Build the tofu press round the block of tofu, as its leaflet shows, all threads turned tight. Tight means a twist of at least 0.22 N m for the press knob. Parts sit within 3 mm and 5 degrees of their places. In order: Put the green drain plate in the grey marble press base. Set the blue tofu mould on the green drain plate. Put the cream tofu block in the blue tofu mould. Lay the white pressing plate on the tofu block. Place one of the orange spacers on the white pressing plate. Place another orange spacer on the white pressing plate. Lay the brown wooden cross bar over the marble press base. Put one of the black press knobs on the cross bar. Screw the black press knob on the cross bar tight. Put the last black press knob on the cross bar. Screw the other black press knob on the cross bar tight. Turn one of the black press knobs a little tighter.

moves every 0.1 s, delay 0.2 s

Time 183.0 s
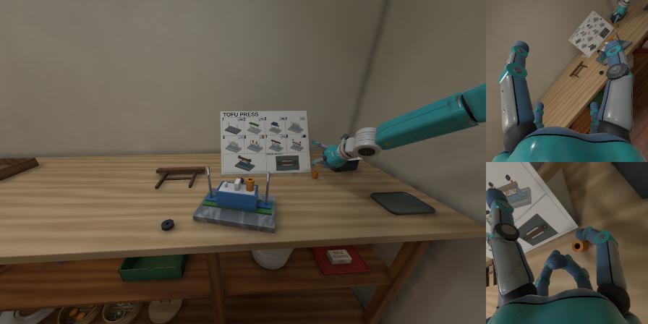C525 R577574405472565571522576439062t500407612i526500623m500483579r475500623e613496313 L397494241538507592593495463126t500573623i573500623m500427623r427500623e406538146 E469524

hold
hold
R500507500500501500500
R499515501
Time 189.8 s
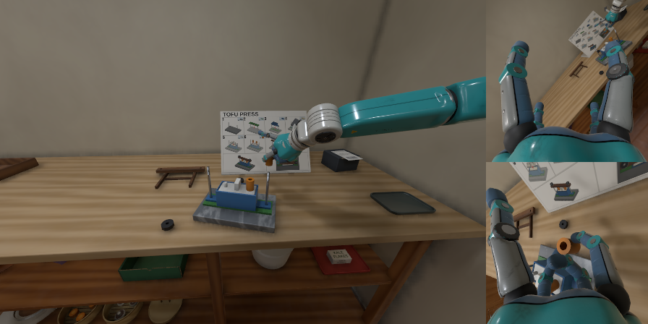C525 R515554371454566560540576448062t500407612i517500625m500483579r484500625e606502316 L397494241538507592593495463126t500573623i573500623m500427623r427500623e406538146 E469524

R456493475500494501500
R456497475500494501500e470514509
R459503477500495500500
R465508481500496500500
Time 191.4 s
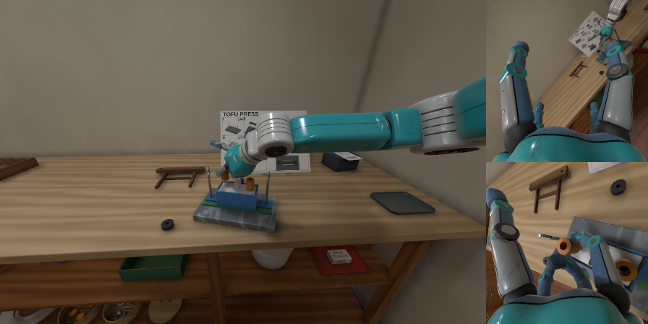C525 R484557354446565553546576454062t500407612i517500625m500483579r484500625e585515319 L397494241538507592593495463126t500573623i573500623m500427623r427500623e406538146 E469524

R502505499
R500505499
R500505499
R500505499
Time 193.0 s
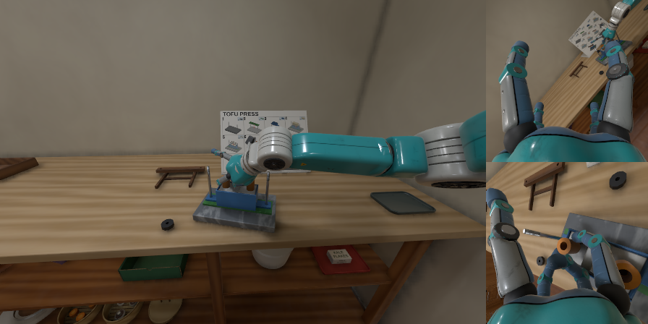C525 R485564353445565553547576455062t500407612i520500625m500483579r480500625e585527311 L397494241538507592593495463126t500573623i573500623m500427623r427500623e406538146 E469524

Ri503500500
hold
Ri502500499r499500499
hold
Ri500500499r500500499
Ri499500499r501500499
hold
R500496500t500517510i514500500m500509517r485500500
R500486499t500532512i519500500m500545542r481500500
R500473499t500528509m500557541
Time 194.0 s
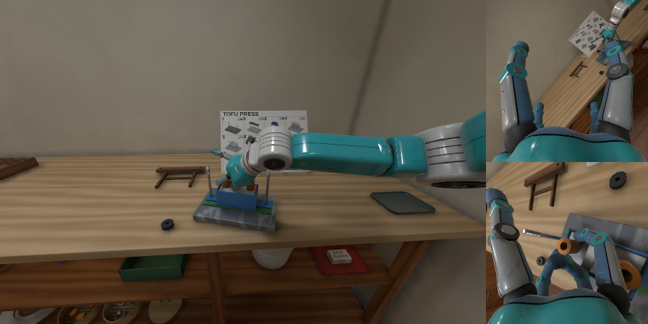C525 R485563353445565553547576455061t500408612i523500623m500483580r478500623e585527311 L397494241538507592593495463126t500573623i573500623m500427623r427500623e406538146 E469524

R502461500t500520502m500549524
R504454500t500517500
R507453500t500518500m500511501
R510457500t500505500i498500499m500502500r501500499
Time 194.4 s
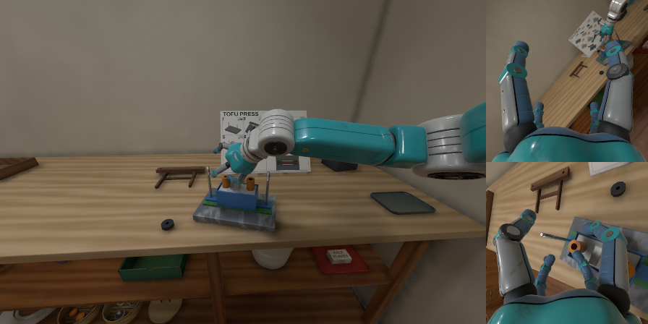C525 R485551353445564553546576455079t500441623i540500624m500534623r460500623e586520315 L397494241538507592593495463126t500573623i573500623m500427623r427500623e406538146 E469524

R510466500t500503500i492500499m500494500r507500499
R507476500t500505500i501500500m500501500r499500500
R504487500t500505500e504490504
Rt500505499i504500500
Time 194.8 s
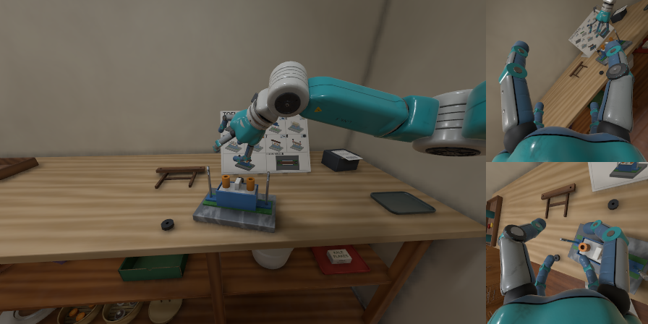C525 R489534354445565553547576455071t500452623i537500623m500537623r463500623e589513319 L397494241538507592593495463126t500573623i573500623m500427623r427500623e406538146 E469524

Rt500503500
hold
B501500501
B505500507
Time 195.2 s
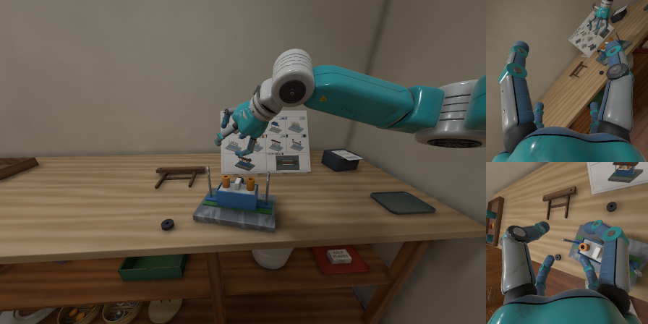C525 R490532354445565553547576455068t500459623i541500623m500540623r460500623e590512320 L397494241538507592593495463126t500573623i573500623m500427623r427500623e406538146 E469524

R500499500 B512500519
B520501535
R497500501 L498500501 B528501549
B535502559
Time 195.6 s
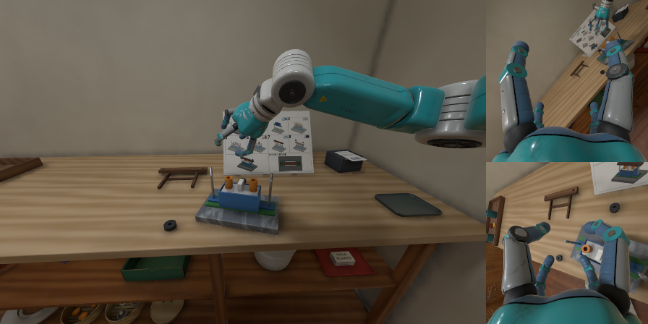C525 R490532354445564553547576455068t500459623i541500623m500540623r459500623e587512322 L397493241537507592593495463126t500573623i573500623m500427623r427500623e406538146 E469524

B540503568
L499499500 B543505572
R499499500 B546506572
B546508565
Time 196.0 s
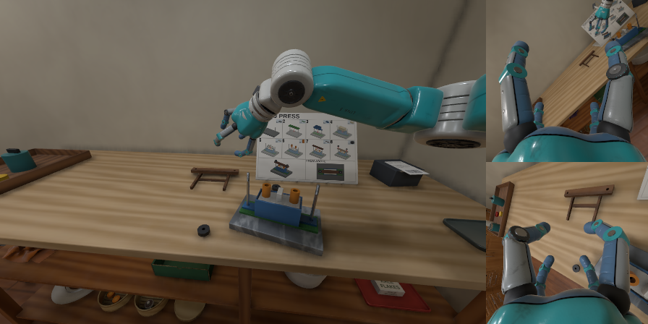C525 R489533354445565553547576455068t500459623i541500623m500540623r459500623e584512325 L397494240537507592593495463126t500573623i573500623m500427623r427500623e407538145 E469524

B543509555
B540510545
B535512533
R501498499 B528513522
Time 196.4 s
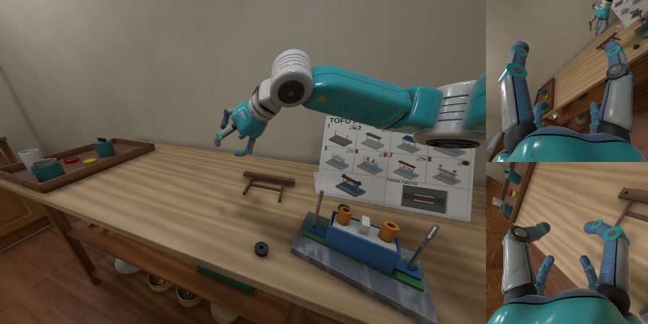C525 R489533354445565553547576455068t500459623i541500623m500540623r459500623e589512319 L397494240538507592593495463126t500573623i573500623m500427623r427500623e406538146 E469524

B520514510
R503497498 L503498499 B511515496
L503498498
hold
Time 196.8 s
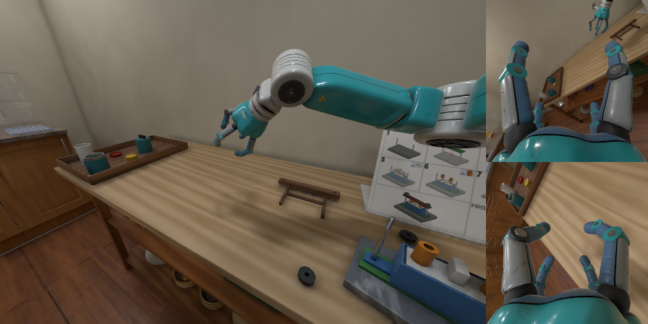C525 R489533354445565553547576455068t500459623i541500623m500540623r459500623e590512319 L397494240538508592593495463126t500573623i573500623m500427623r427500623e406538146 E469524

hold
hold
hold
hold
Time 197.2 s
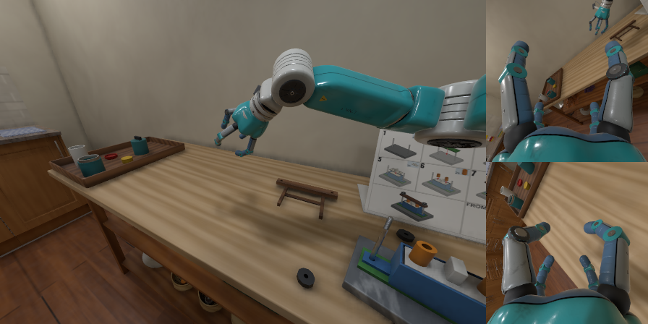C525 R490532354445565553547576455068t500459623i541500623m500540623r459500623e589512320 L397494241538507592593495463126t500573623i573500623m500427623r427500623e406538146 E469524

hold
hold
hold
R512506504497501499500 B500500500
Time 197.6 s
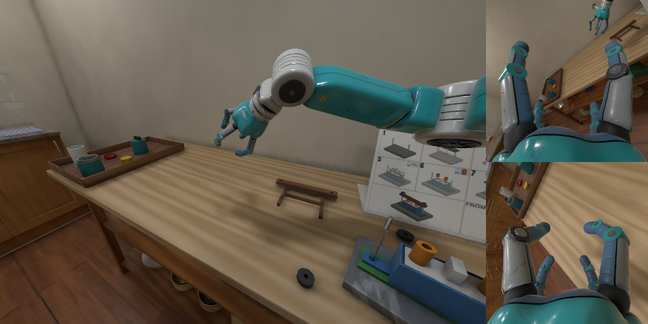C525 R490532354445565553547576455068t500459623i541500623m500540623r459500623e589512320 L397494241538507592593495463126t500573623i573500623m500427623r427500623e406538146 E469524

R525514509493503497500
R535521513489504496500
R540523514487505495500
R541523514485507493500
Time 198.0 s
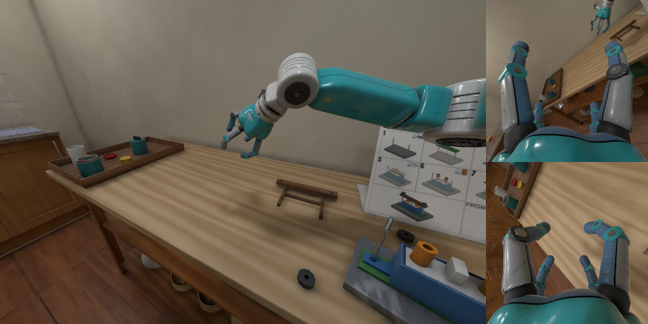C525 R497537356449570550548571449068t500459623i541500623m500540623r459500623e596510317 L397494241538507592593495463126t500573623i573500623m500427623r427500623e406538146 E469524

R541524516483508492500 L500499499
R541525517483509491500
R541525516483509491500
R542525515483509490500
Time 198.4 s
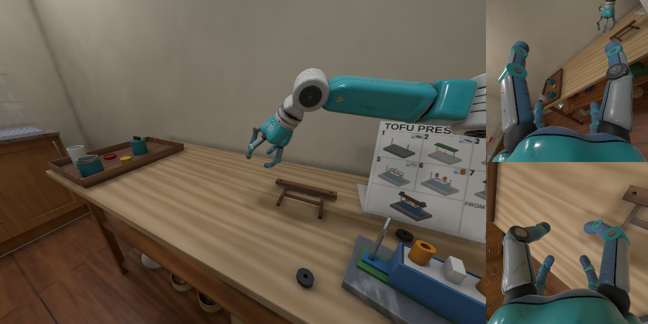C525 R515549363462585536547552429068t500459623i541500623m500540623r459500623e602505316 L397494240538507592593495463126t500573623i573500623m500427623r427500623e406538146 E469524

R542525515484510489500
R541525516485510489500
R540525516486510490500
R539524515488509491500
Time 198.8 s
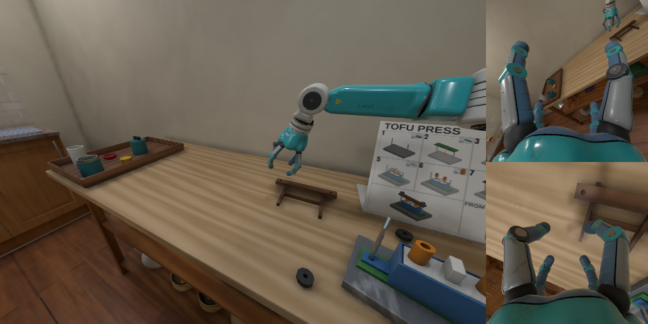C525 R534561370481596518542525413068t500459623i541500623m500540623r459500623e601504318 L397494240538507592593495463126t500573623i573500623m500427623r427500623e406538146 E469524

R538523514490507491500
R531518511493505493500
R521512507496503496500
R511505503499502498500
